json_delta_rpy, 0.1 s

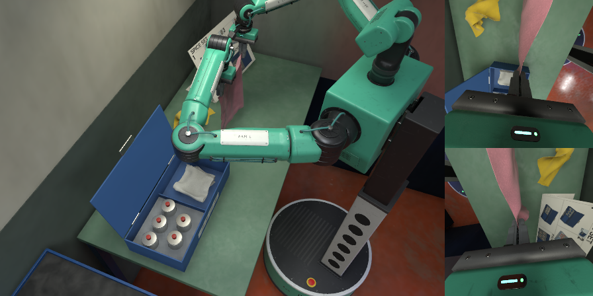R 624 -40 1207, 0 0 -100, 94 33 0, 2. L 540 198 1205, 0 0 -100, -94 -34 0, 2. Base. Camera -140 946 2135, 41 -46 -78, -75 -66 -1

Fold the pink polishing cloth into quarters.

{"right": {"position": {"x": 6.0, "y": 1.0, "z": -1.3}, "grip": 0.00}, "left": {"position": {"x": 6.2, "y": 3.3, "z": -0.8}, "grip": 0.00}}
